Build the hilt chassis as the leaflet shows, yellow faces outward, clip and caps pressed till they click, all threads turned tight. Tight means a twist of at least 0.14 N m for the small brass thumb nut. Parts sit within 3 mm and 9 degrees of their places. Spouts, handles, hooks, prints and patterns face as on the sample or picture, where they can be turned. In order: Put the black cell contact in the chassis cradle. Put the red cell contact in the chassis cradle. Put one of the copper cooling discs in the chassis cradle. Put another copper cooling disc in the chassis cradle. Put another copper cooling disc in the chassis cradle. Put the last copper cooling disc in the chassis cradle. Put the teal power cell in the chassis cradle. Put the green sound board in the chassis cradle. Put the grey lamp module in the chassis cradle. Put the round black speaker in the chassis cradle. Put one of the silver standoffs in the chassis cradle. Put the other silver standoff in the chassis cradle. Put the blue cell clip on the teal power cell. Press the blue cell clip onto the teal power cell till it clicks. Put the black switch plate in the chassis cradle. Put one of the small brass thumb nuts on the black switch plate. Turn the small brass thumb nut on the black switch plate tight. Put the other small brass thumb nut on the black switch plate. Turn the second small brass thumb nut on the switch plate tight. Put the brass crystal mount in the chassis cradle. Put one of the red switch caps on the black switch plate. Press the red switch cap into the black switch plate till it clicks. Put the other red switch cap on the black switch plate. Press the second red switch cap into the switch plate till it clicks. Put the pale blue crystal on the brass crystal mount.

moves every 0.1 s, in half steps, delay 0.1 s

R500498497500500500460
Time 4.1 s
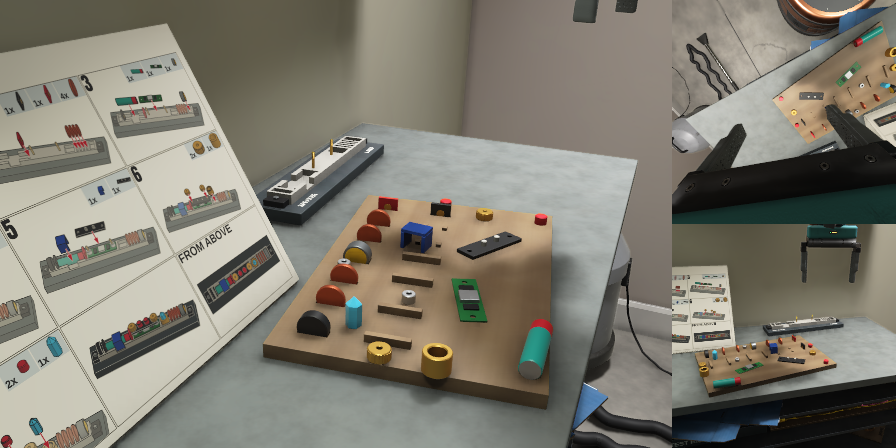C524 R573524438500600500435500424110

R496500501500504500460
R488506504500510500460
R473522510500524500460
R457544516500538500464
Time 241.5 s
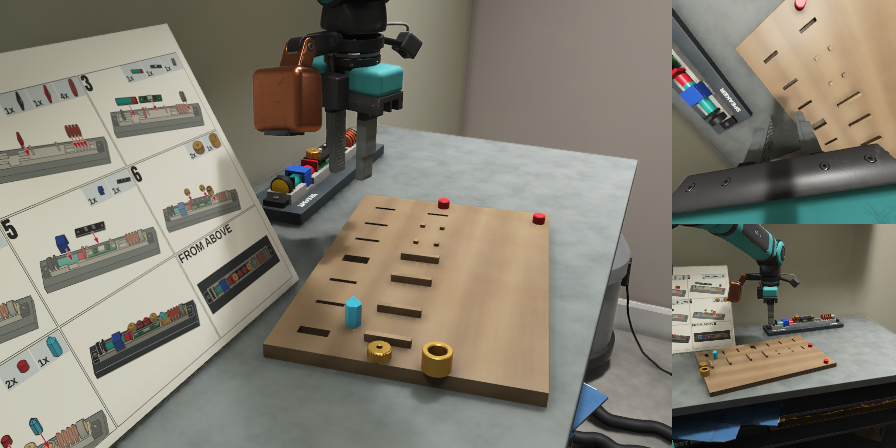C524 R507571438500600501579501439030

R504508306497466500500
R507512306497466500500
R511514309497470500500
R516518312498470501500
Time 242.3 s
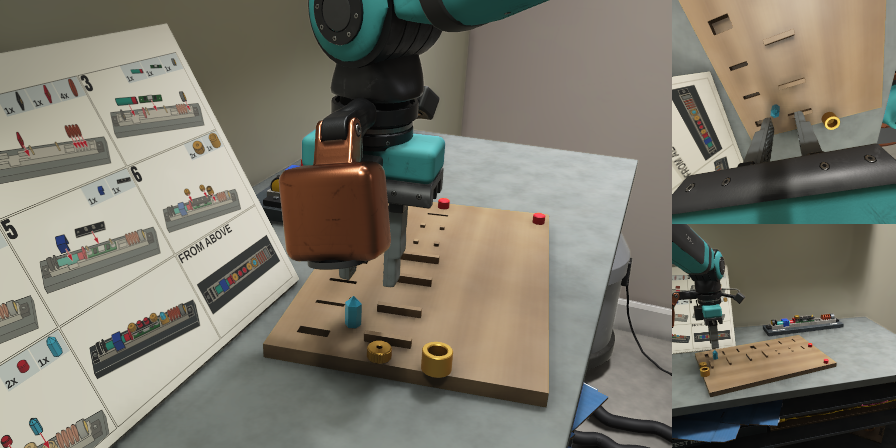C524 R510577383500600501594500467030

R504548462
R501536484
hold
hold
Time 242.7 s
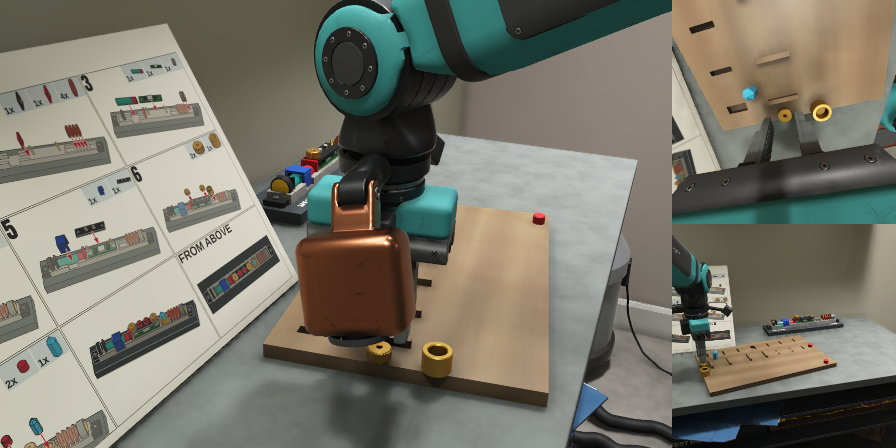C524 R510584376500600500596500471030

R502500499
hold
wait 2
R503502500
R504508502
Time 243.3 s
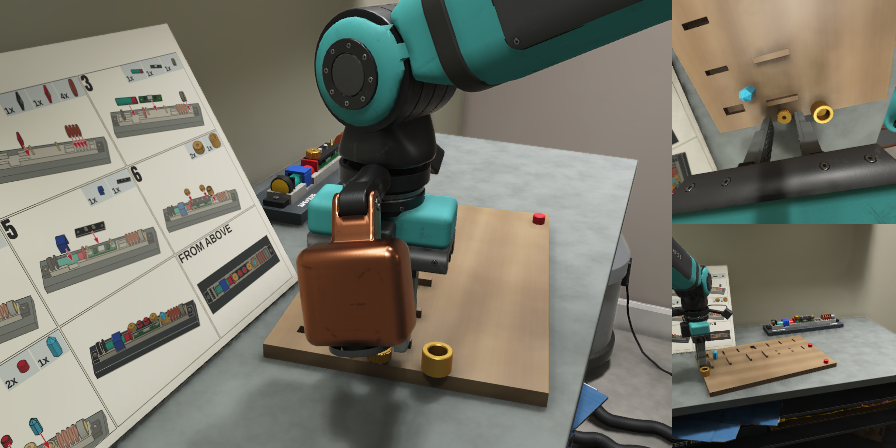C524 R510585376500600500596500471030

R504514502
R503516500
hold
hold
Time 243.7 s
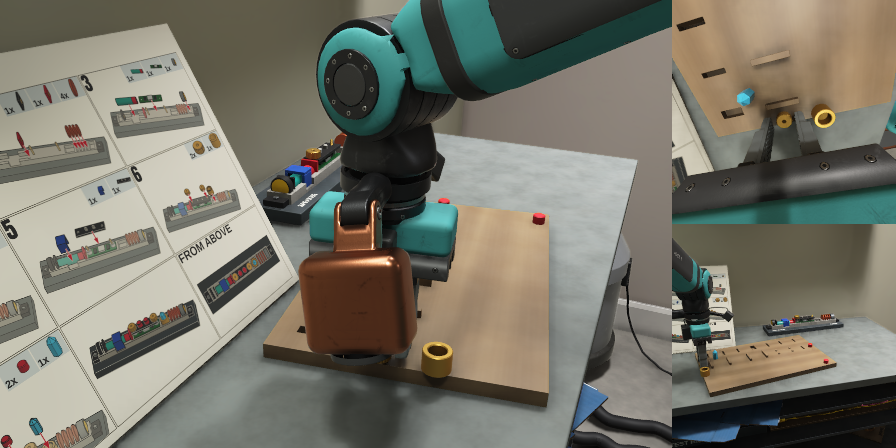C524 R511587377500600500596500471030

hold
R502500499501500502486
hold
R502498499
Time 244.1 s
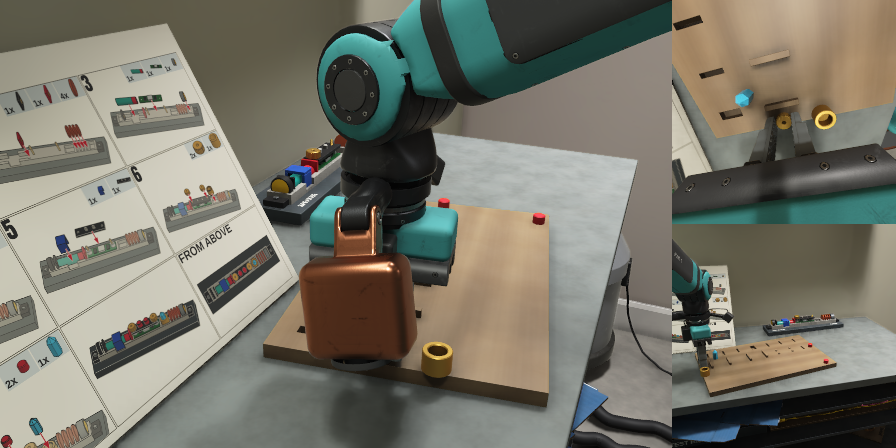C524 R511587377500600500596500471020

hold
R502498499500500500495
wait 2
R502488499
R502474499
R502454499
R501436504
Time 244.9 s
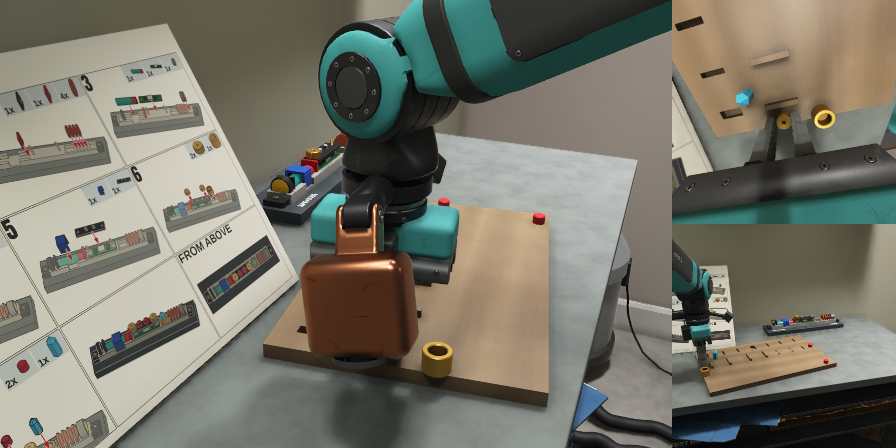C524 R511586377500600500596500471020

R496426532502496499500
R494422569502492499500
R491436613500488500500
R489452647500484500500
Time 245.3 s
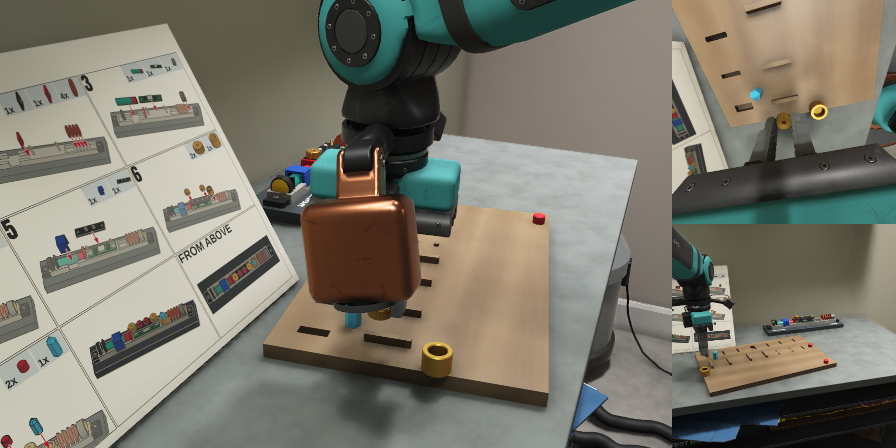C524 R510575382500600500596500473020

R489468667500484500500
R487478675502484499500
R487484678502482499500
R488486680502480499500
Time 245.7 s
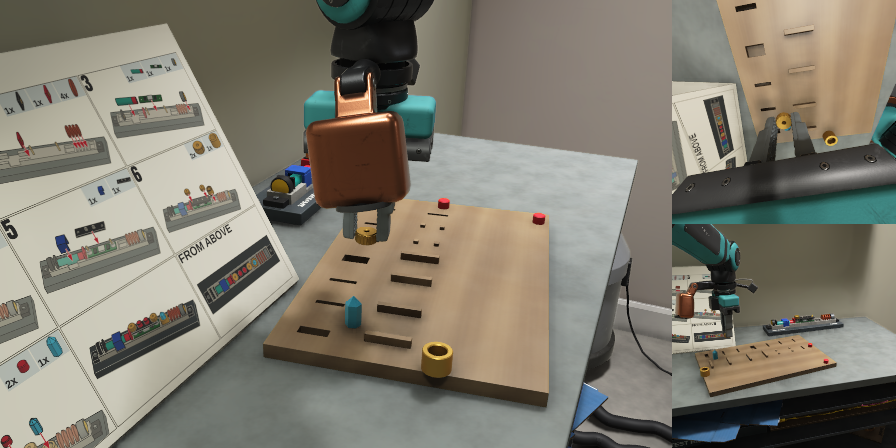C524 R508570407500600499598500481020

R487490681502478499500
R488492683503478500500
R487494681503478500500
R487494681503478500500
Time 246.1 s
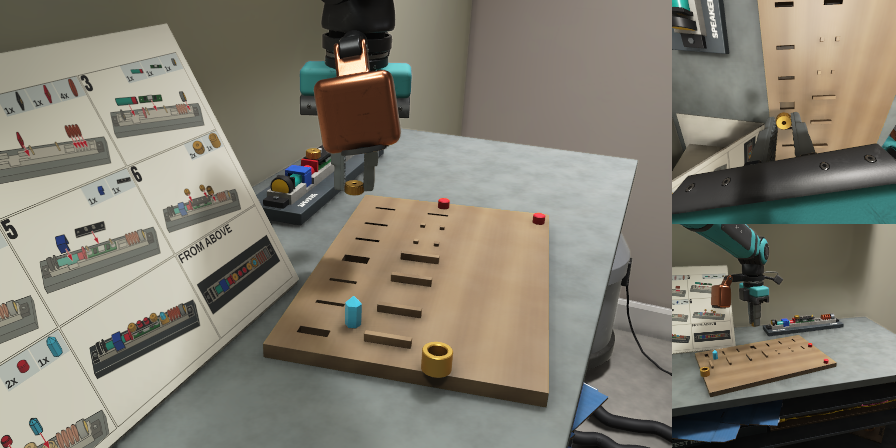C524 R506568434500600499600500493020

R485496679502478499500
R487498681502478499500
R485500679502480499500
R485502679503482500500
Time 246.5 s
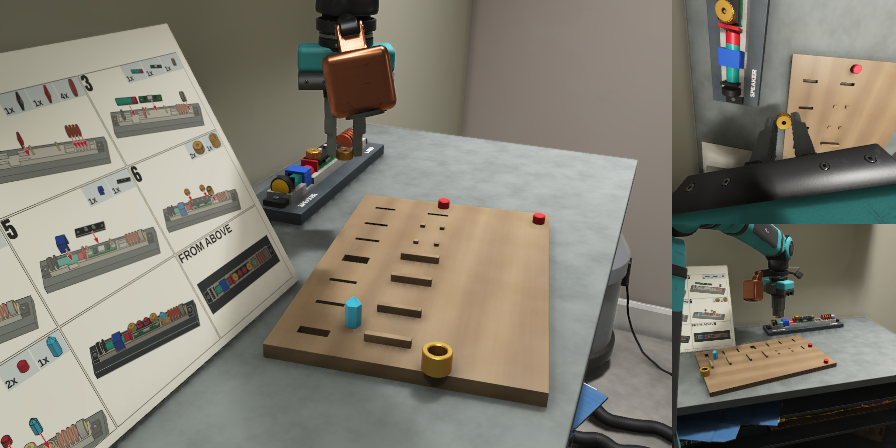C524 R504568462500600499600500504020

R485506679503482500500
R486510674503482500500
R487514658503482500500
R489518634503486500500
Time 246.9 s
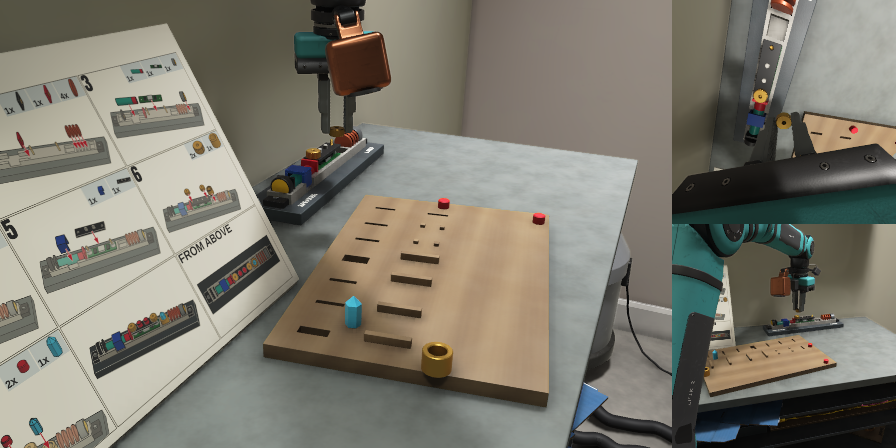C524 R502569489500600499599500514020

R493526595503490500500
R496532555
R499526526
hold
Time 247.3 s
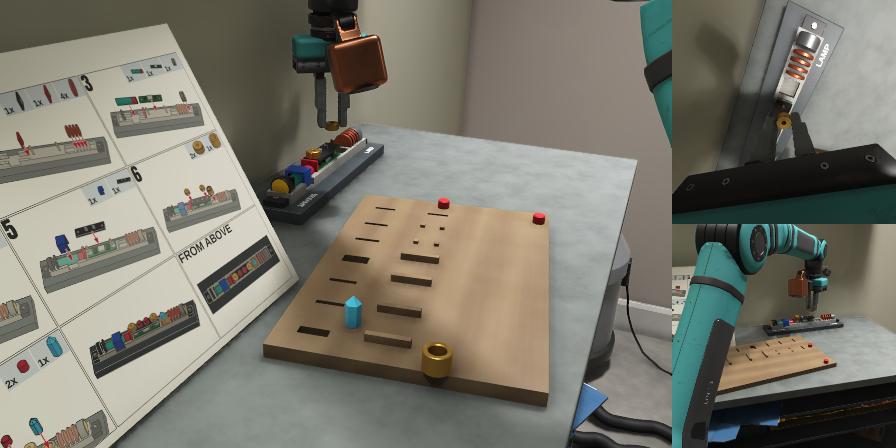C524 R501574505500600500598500519020

hold
hold
R500498497
hold
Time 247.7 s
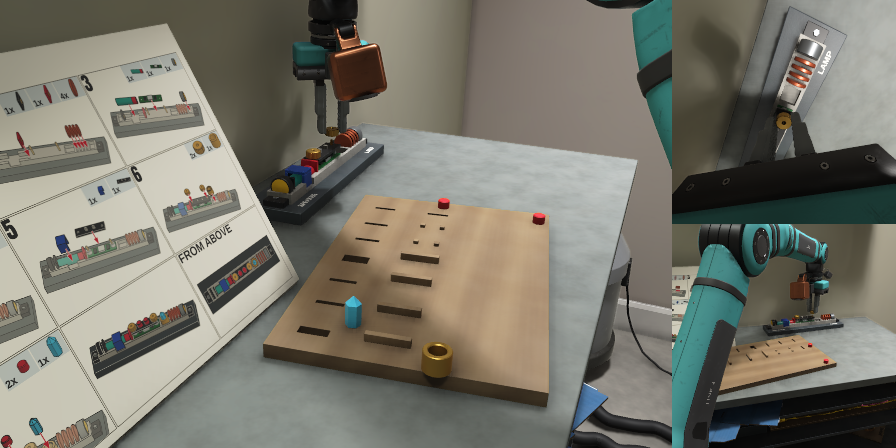C524 R501575505500600501598500520020

hold
R500500497
R499502498
R499506498
R499506498
R500502497
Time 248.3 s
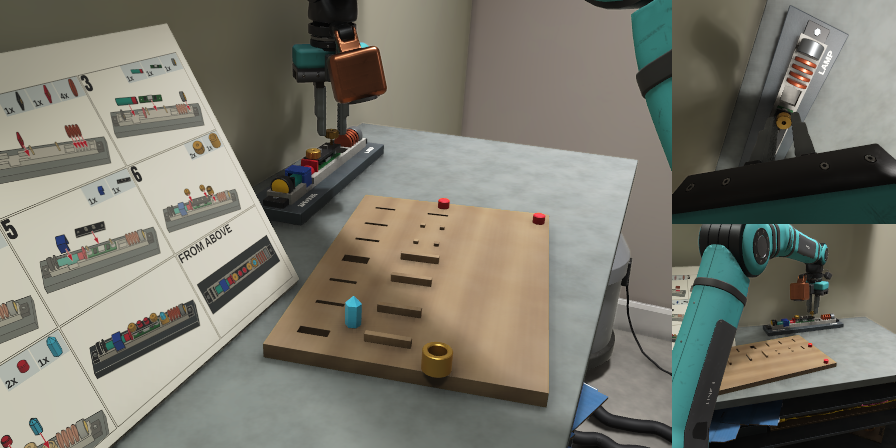C524 R501576505500600500598500520020

R500496497
hold
R500496497
R500502497
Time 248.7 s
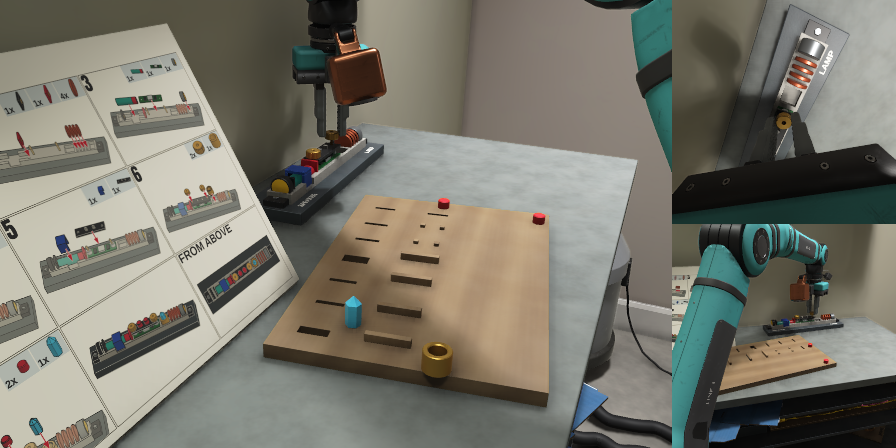C524 R501576505500600501598500520020

R500506497
R500506497
hold
hold
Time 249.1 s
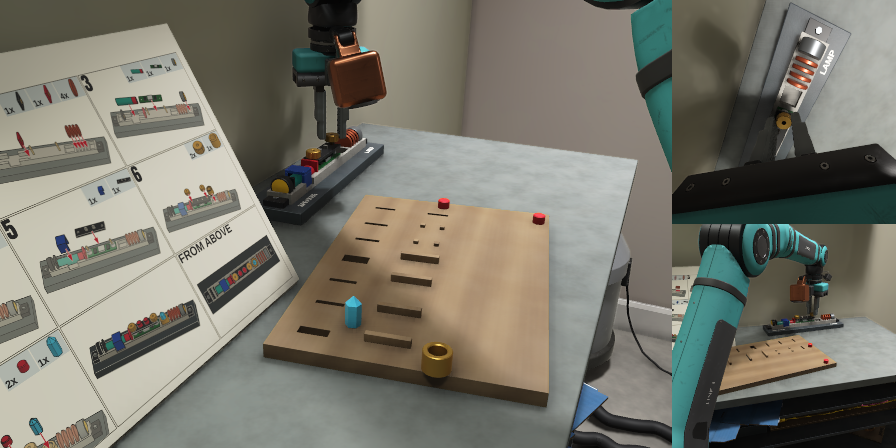C524 R501578505500600500598500520020

hold
R500496497500500500500
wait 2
R500498497
R500502497500506500500
R499502498500542500500
R499502498500582500500
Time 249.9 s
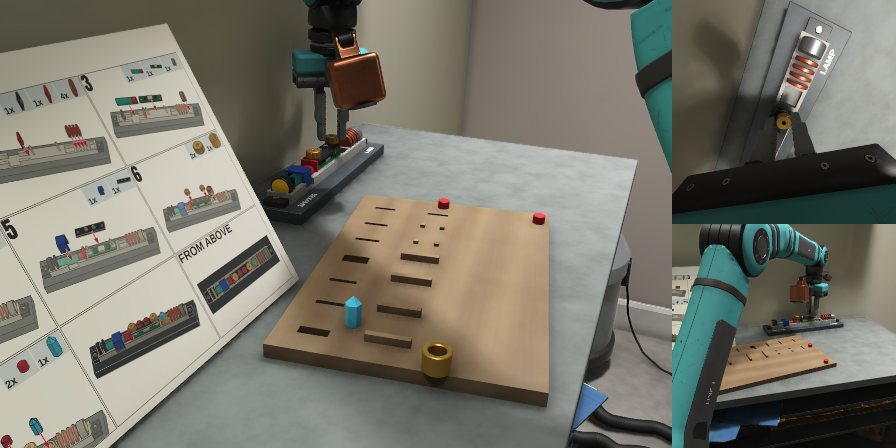C524 R501578505500600500599500515020

R499502498500616500500
R499502498500634500500
R500502500500640500500
R500502500501636502500
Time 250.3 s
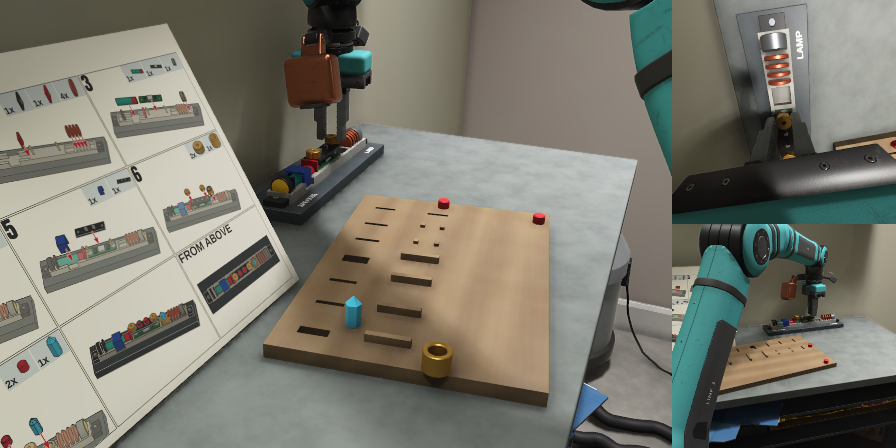C524 R501578505501600500589499454020

R500502500501602502500
R500502500501562502500
hold
hold
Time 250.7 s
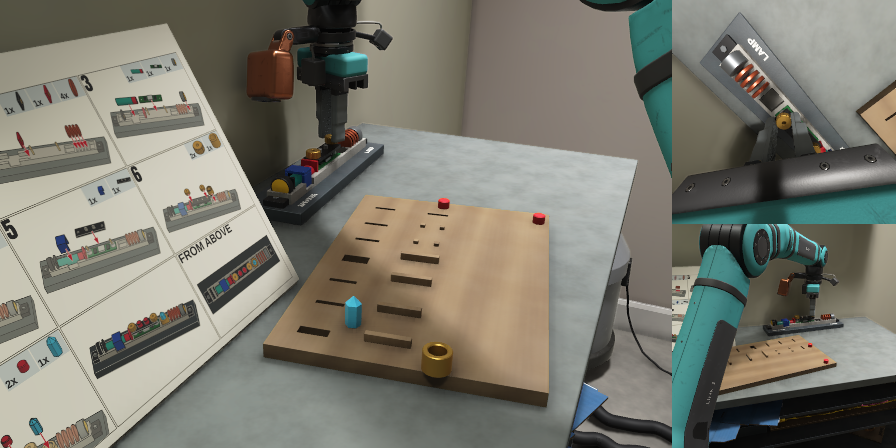C524 R501578505500600500561500421020

hold
hold
R499502498501500502510
R499502498501500502506
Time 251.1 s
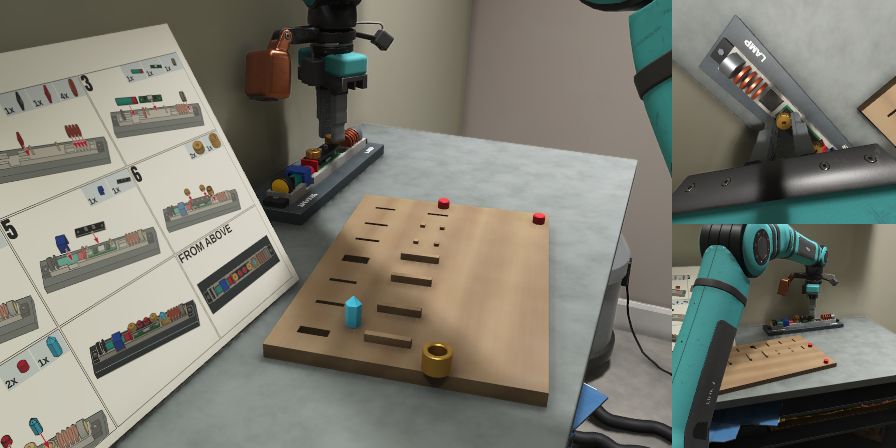C524 R501578505500600500560500420024

hold
hold
hold
R500494497
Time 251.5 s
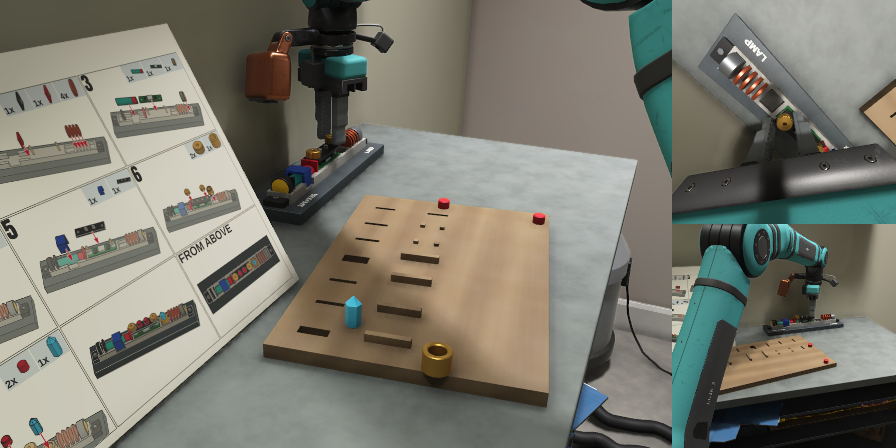C524 R501579505500600500560500420026

R502492499500492500500
R502492499500458500500
R502492499500418500500
R500494497502384499500
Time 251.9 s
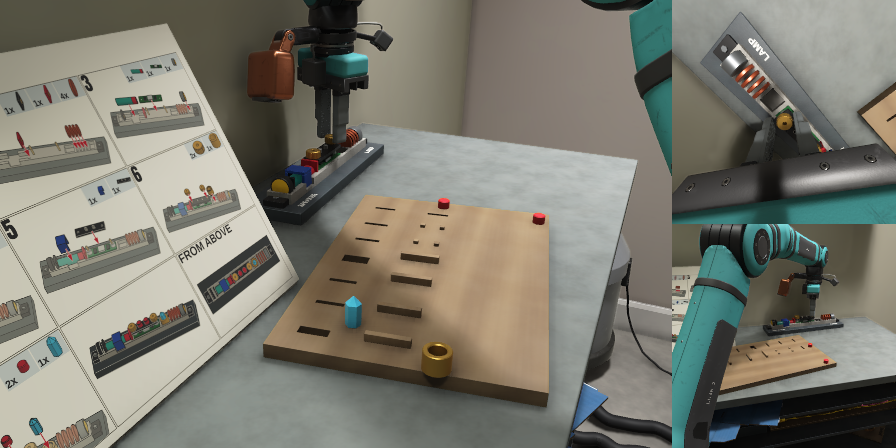C524 R501578505500600500572500430026

R500496497502366499500
R500496497502360499500
R500496497499364498500
R500496497499400498500
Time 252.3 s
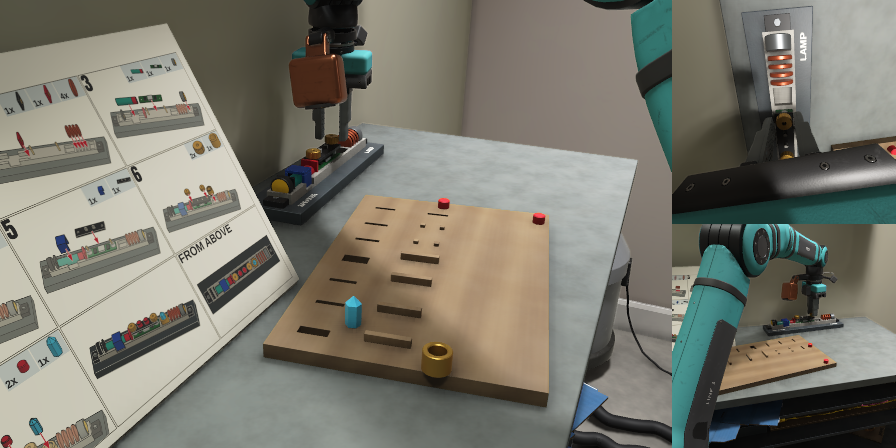C524 R501578505500600500600500494026

R500498497499440498500
hold
R499496498500492500490
hold
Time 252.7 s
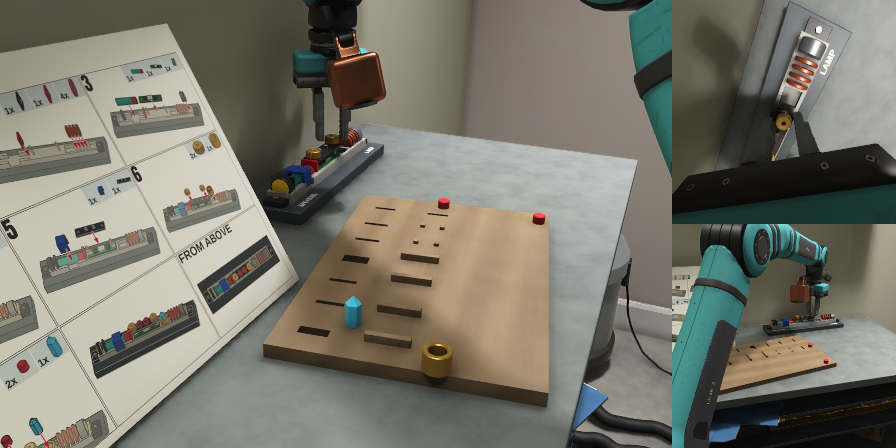C524 R501578505500600500598500520026

hold
hold
R500496497501508502500
R500496497501542502500
R500496497501582502500
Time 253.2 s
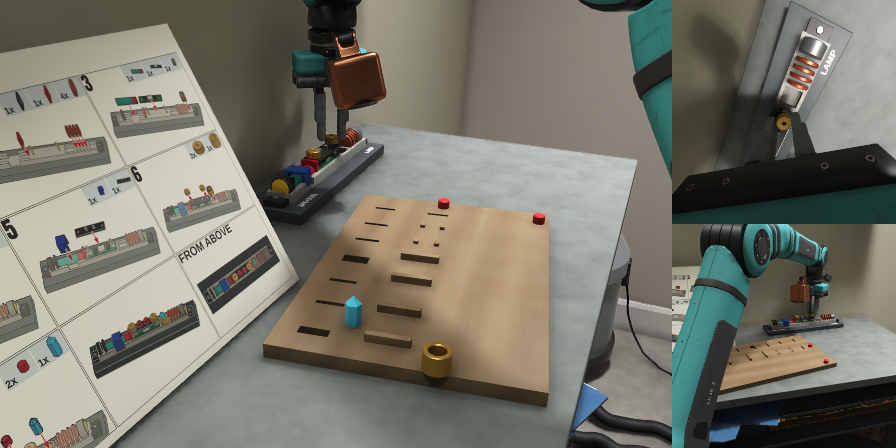C524 R501578505500600500598500518020

R500496497500616500500
R500496497500634500500
R500496497500640500500
R500496497501634502500
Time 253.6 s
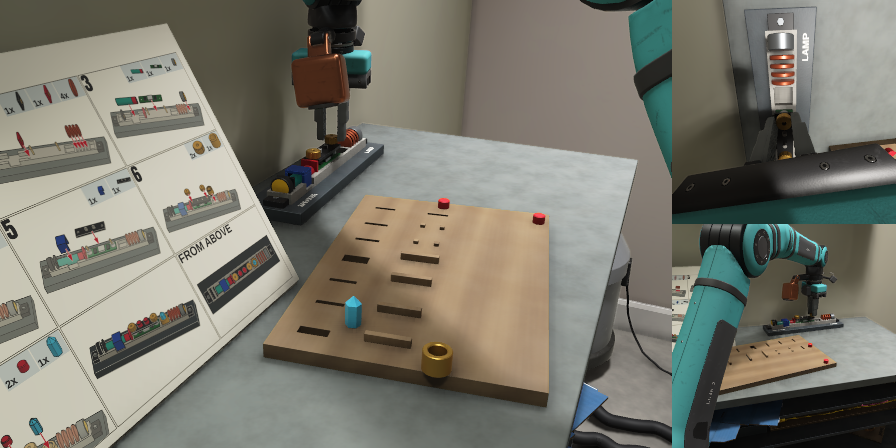C524 R501578505500600500592500462020

R499496498500600500500
R499496498500560500500
hold
hold
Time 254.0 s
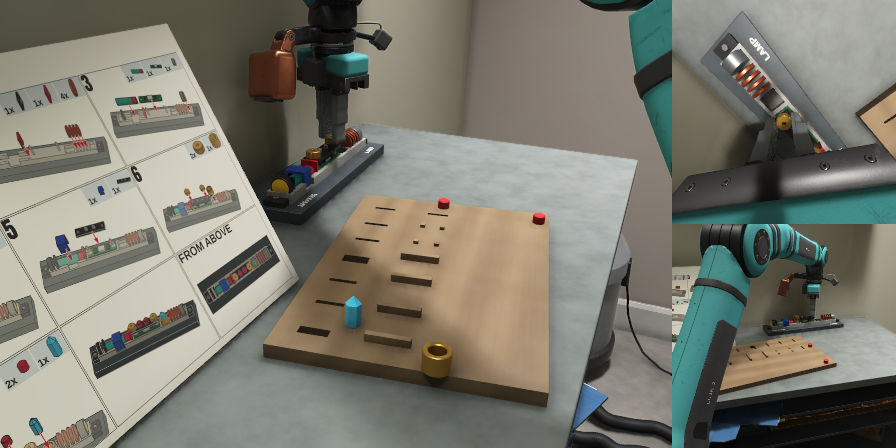C524 R501578505500600500561500421020

hold
hold
R499496498501498502510
R499496498501498502506
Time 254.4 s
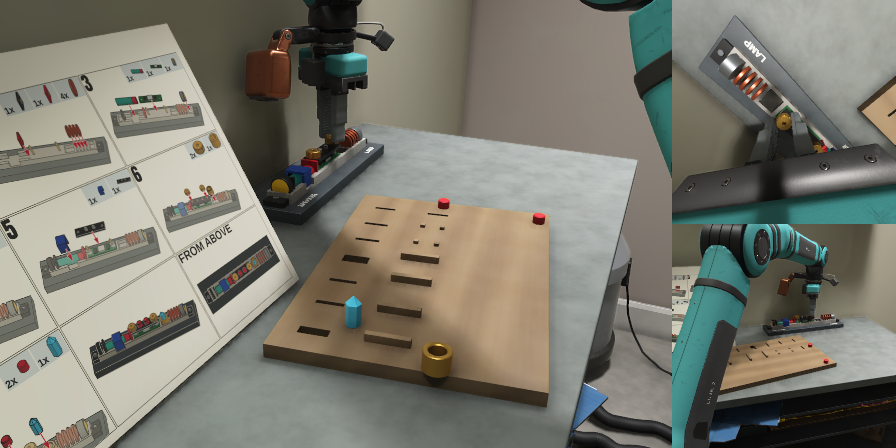C524 R501578505500600500559500419022

hold
hold
R500496497502494499500
R500496497502458499500
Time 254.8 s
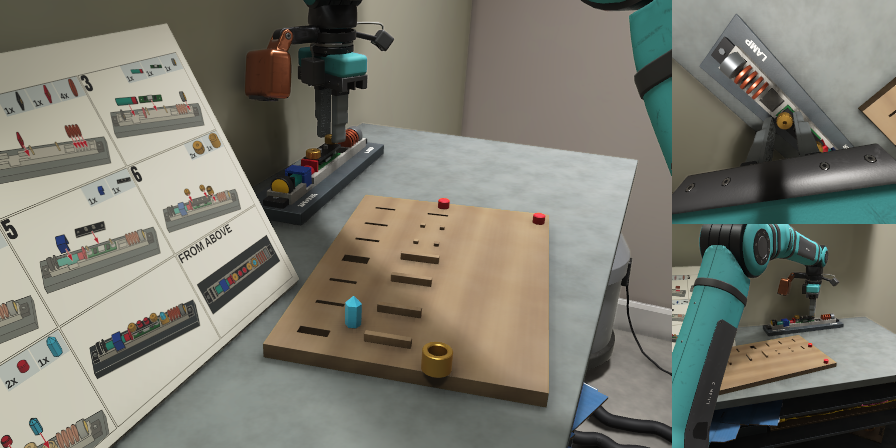C524 R501578505500600500560500420026

R500496497502418499500
R500496497500382500500
R500498497499366498500
R500498497499360498500
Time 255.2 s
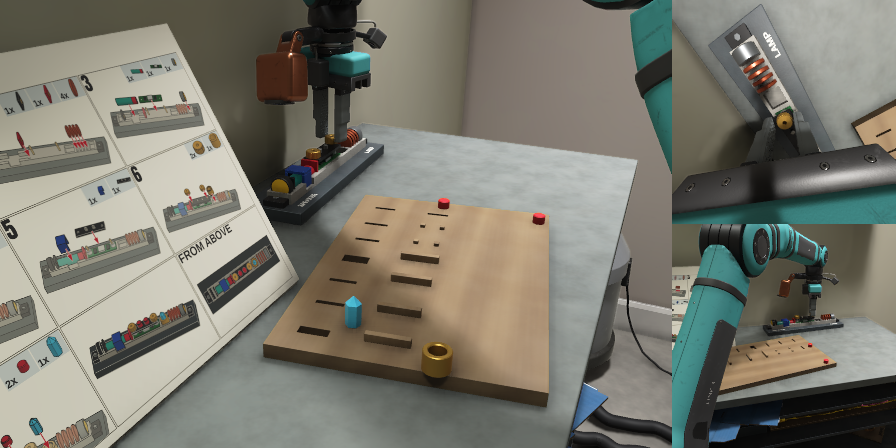C524 R501578505500600501587500450026

R500498497499366498500
R500496497500400500500
R502496499500440500500
hold
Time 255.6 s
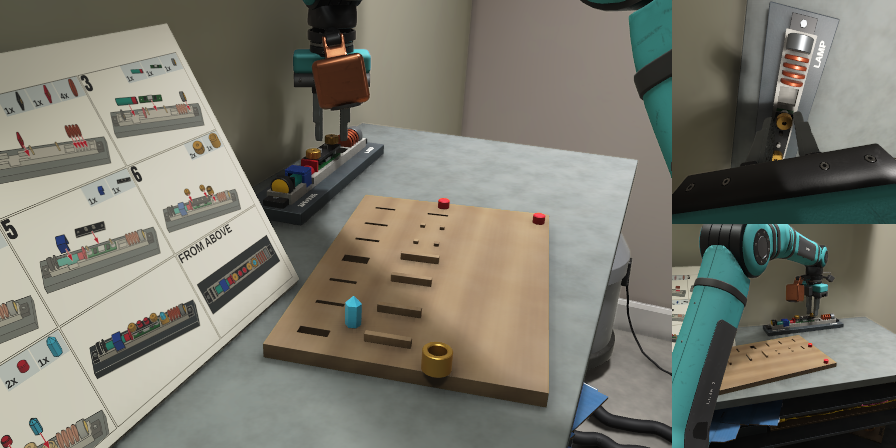C524 R501578505500600500599500513026

R500496497500492500490
hold
R500496497
hold
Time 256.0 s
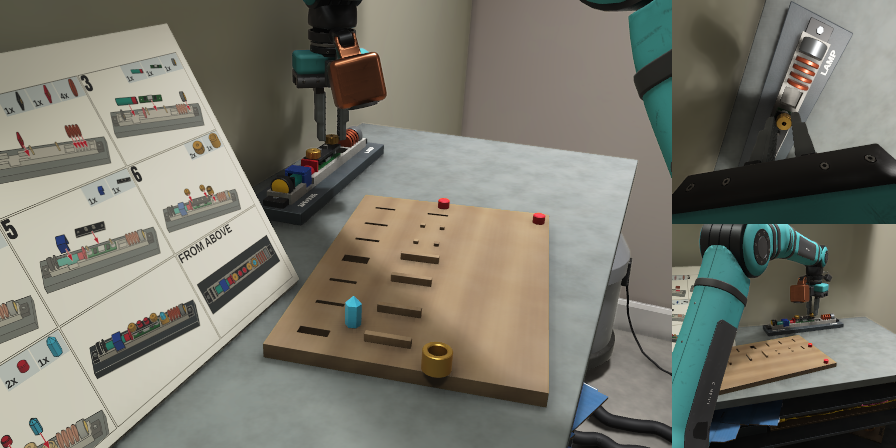C524 R501578505500600500598500520020

R500496497500508500500
R500496497500542500500
R500496497500582500500
R500496497500616500500
R500496497500634500500
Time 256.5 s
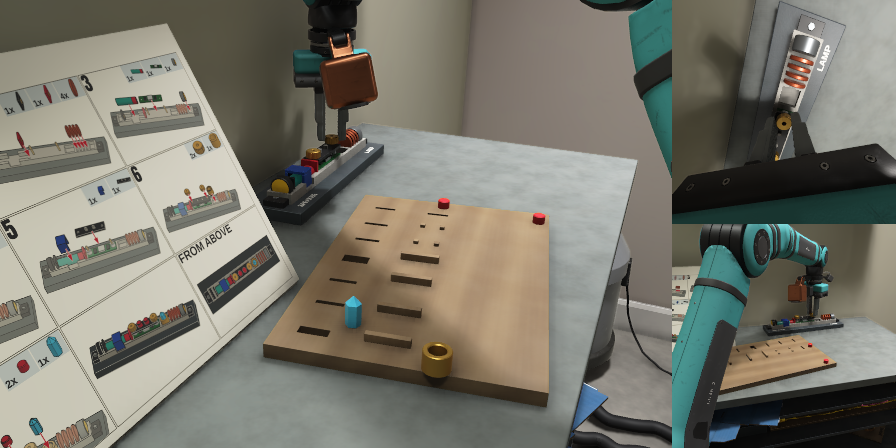C524 R501578505500600500600500496020

R500496497500640500500
R500496497500634500500
R500496497500600500500
hold
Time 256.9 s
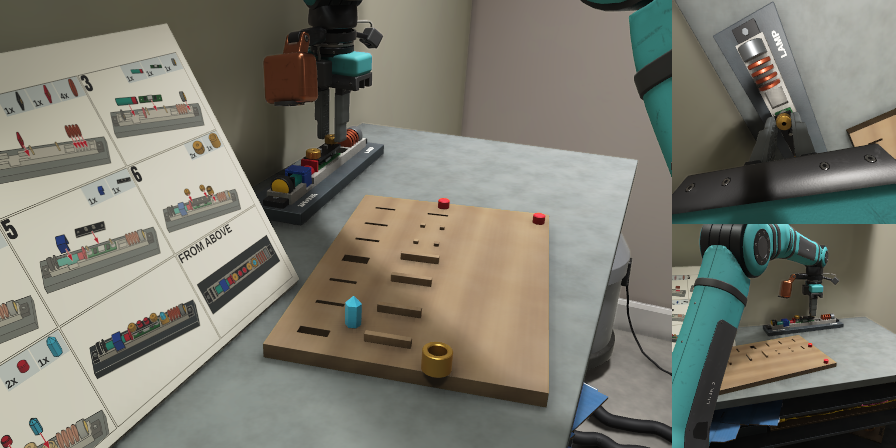C524 R501578505500600500573500432020

R499496498500526500500
hold
hold
hold
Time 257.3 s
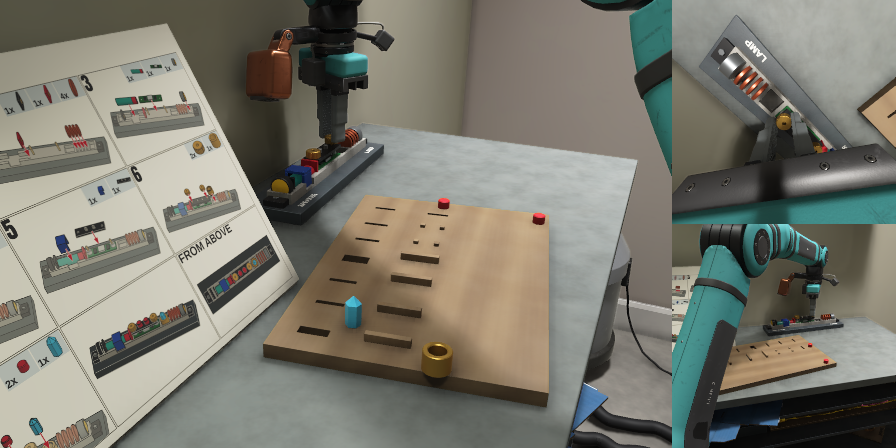C524 R501578505500600500560500420020

R499496498500500500510
R499496498500500500506
hold
hold
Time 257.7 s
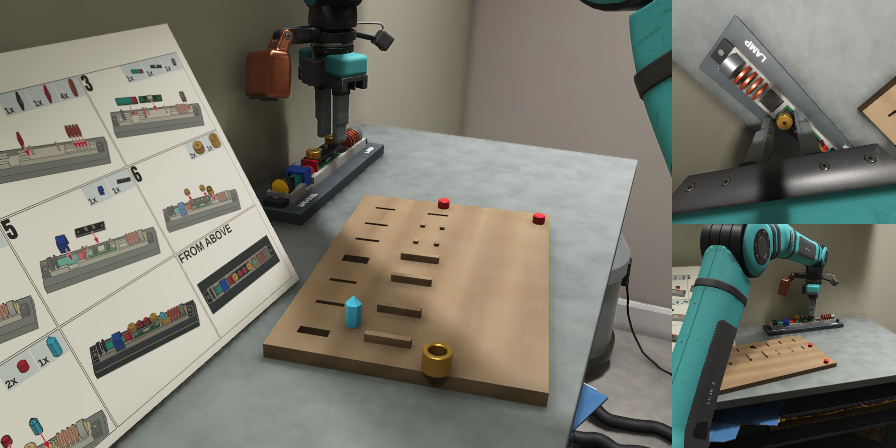C524 R501578505500600500559500419026

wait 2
R500496497502492499500
R500496497502458499500
R500496497500416500500
R500496497500382500500
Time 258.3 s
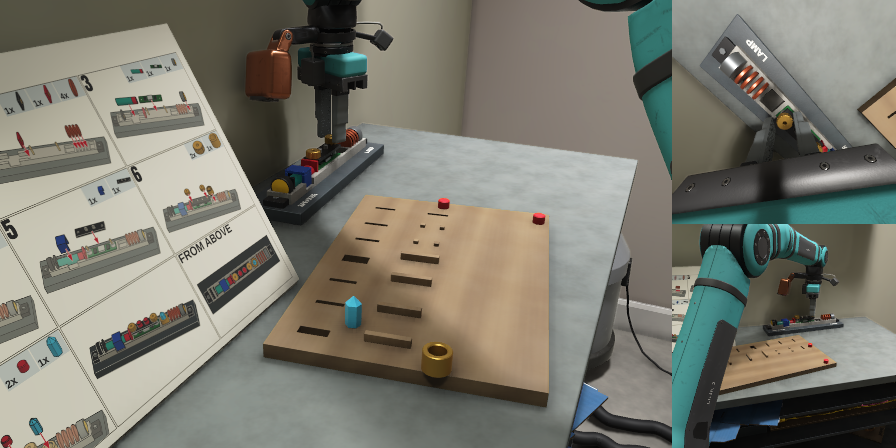C524 R501578505500600500567500425026

R500496497500366500500
R500498497500360500500
R500496497500366500500
R500498497500400500500
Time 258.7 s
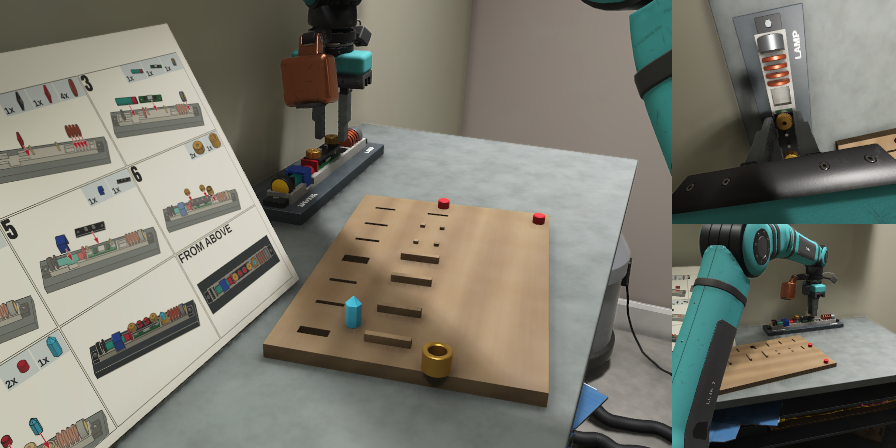C524 R501578505500600500599500485026

R500496497500440500500
hold
R500496497500492500490
hold
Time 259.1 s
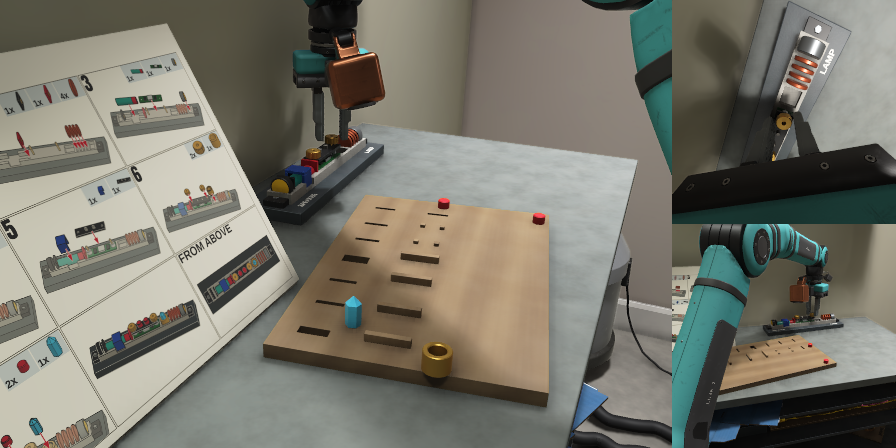C524 R501578505500600500598500520026

hold
hold
R500498497500508500500
R500498497500542500500
R500498497500582500500
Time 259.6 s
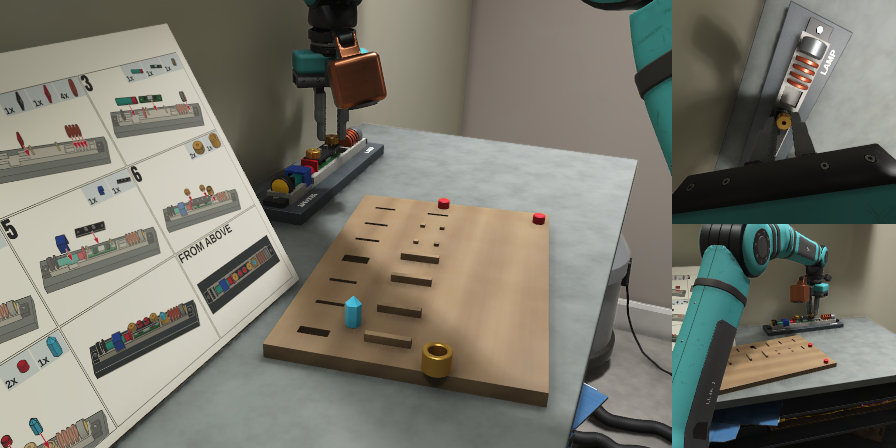C524 R501578505500600500598500518020

R500498497500616500500
R500498497500634500500
R499498498500640500500
R499498498500634500500
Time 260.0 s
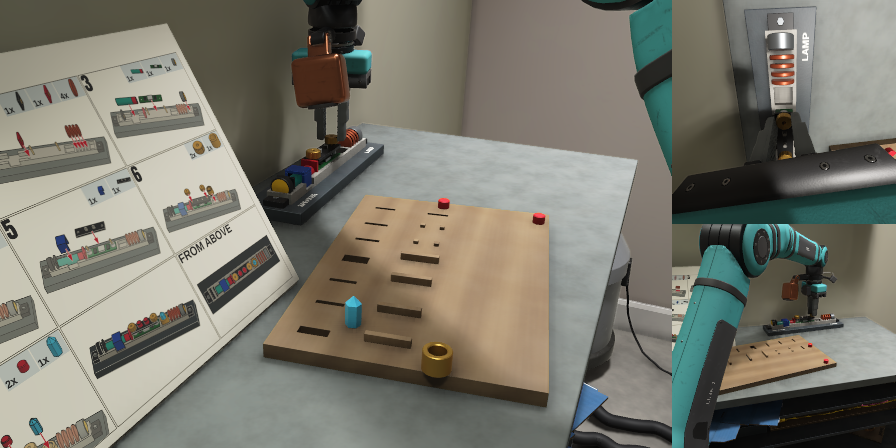C524 R501578505500600500592500461020

R499498498500600500500
hold
hold
hold
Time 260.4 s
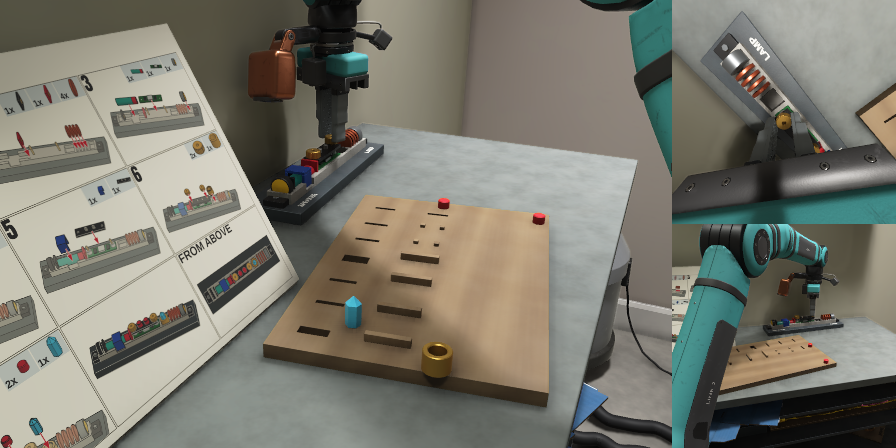C524 R501578505500600500561500421020

hold
hold
R500496500500500500510
R500496500500500500506
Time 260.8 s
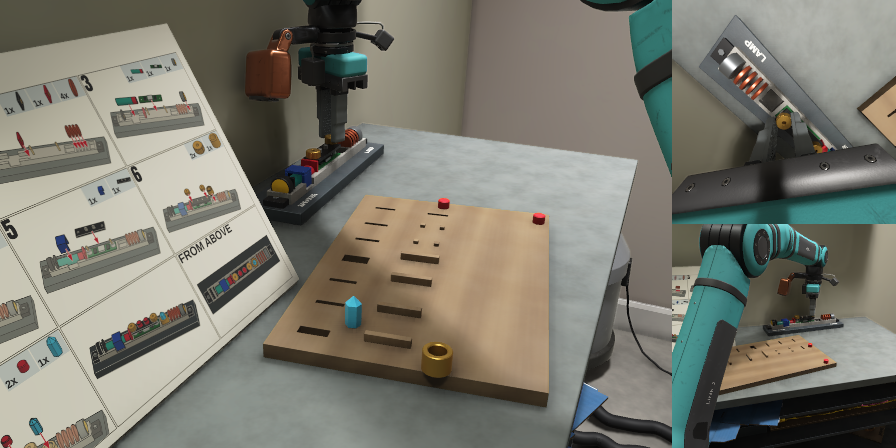C524 R501578505500600500560500420020

hold
R500496497
hold
hold
R500496497501492502500
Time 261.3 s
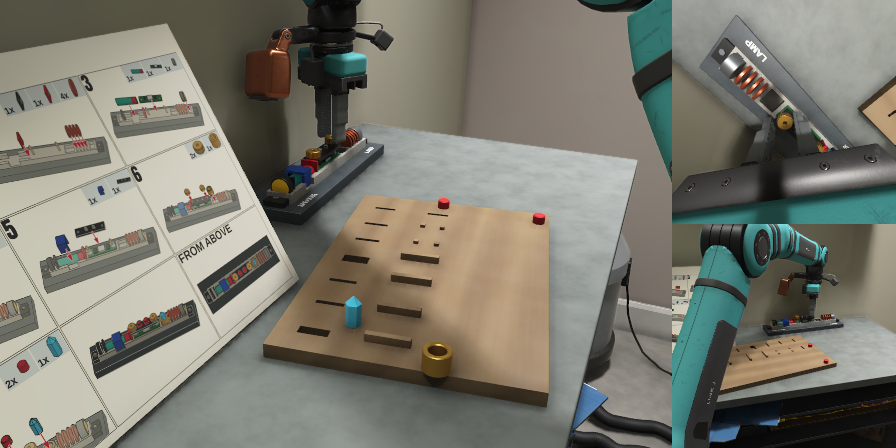C524 R501578505500600500560500420026

R500496497501458502500
R500496497500418500500
R500496497500384500500
R500498497502366499500
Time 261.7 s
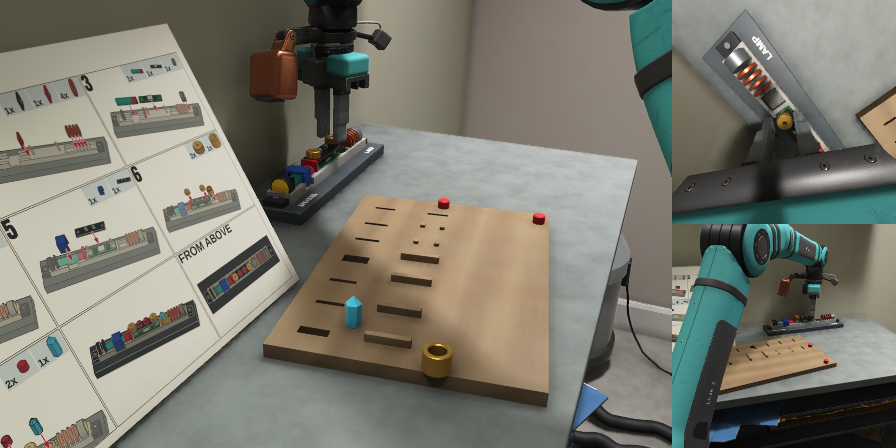C524 R501578505500600500577500436026

R500498497500360500500
R500496497500364500500
R500496497500400500500
R500496497500440500500
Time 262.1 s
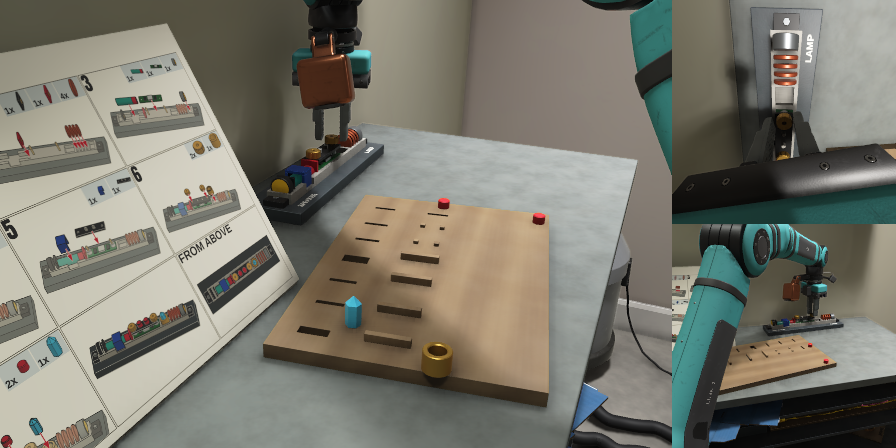C524 R501578505500600500600500502026

R500496497
R500496497502492499490
hold
hold
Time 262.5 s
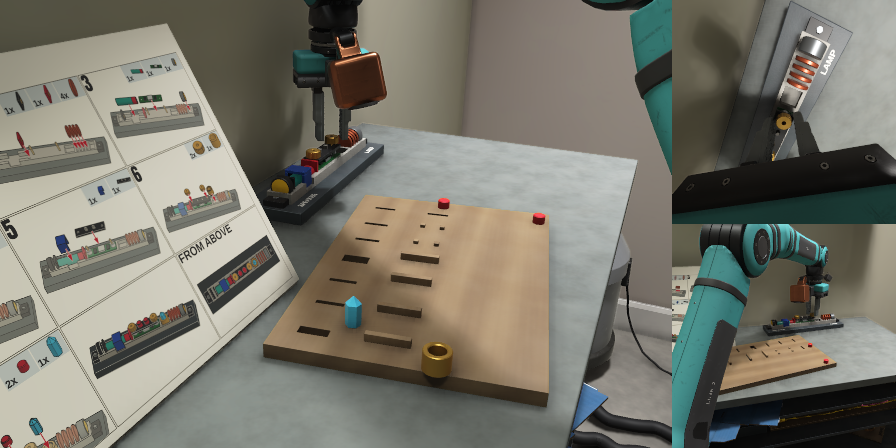C524 R501578505500600500598500520020

hold
R500496497500508500500
R500496497500542500500
R500496497500582500500
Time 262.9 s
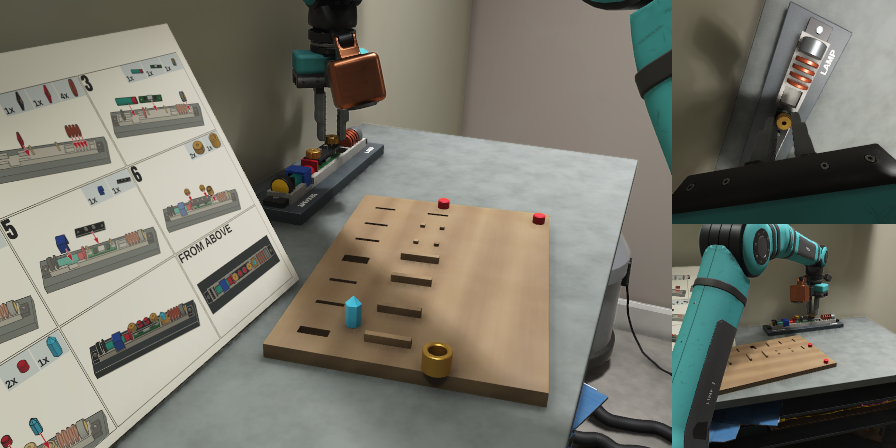C524 R501578505500600500599500515020

R500496497500616500500
R500496497500634500500
R500496497500640500500
R500496497500634500500
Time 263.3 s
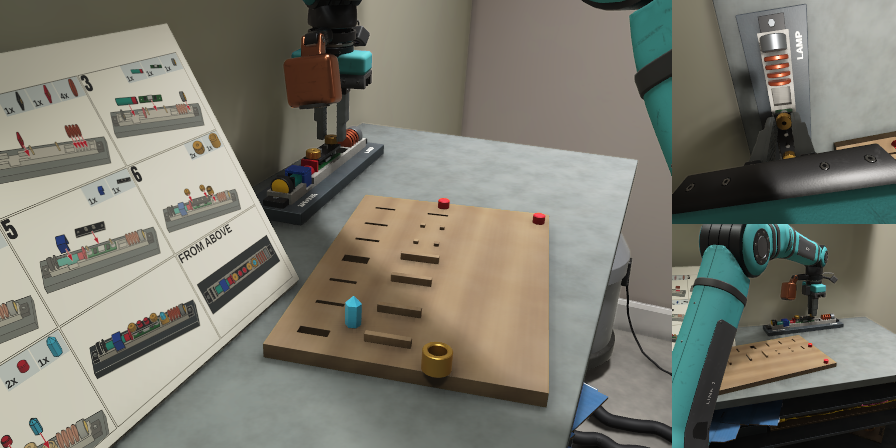C524 R501578505500600500588500453020

R499496498500600500500
R499496498500560500500
hold
hold
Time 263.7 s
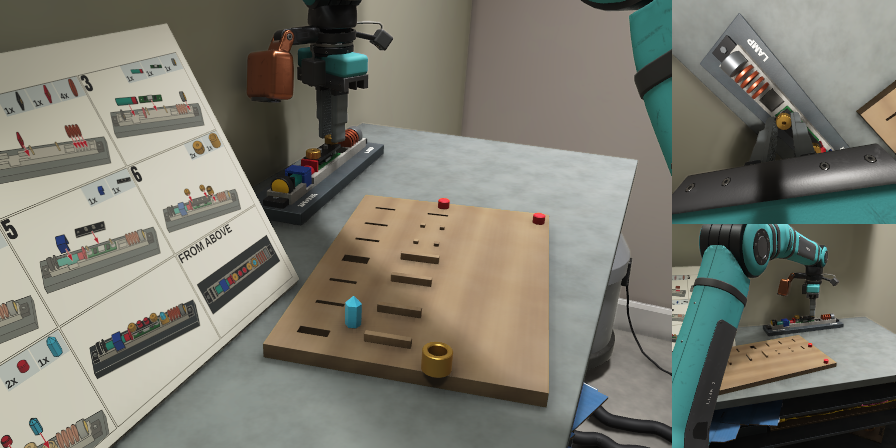C524 R501578505500600500560500420020

hold
hold
R499496498500498500510
R499496498500498500506
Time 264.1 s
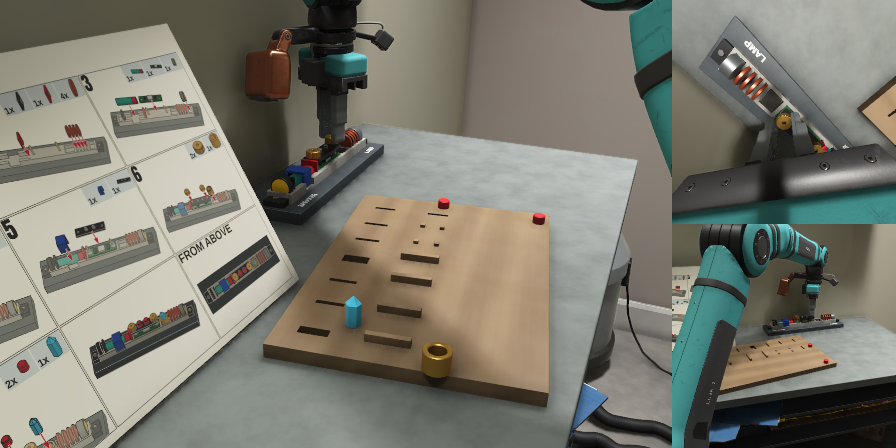C524 R501578505501600500559500419026

hold
hold
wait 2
R502498499501494502500
R500498497501458502500
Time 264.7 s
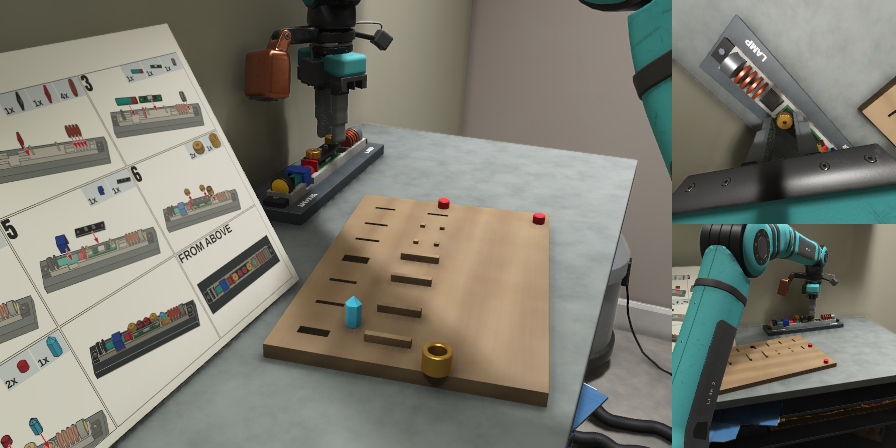C524 R501578505500600500560500420026

R500498497500418500500
R500496497500384500500
R500496497500366500500
R500496497500360500500
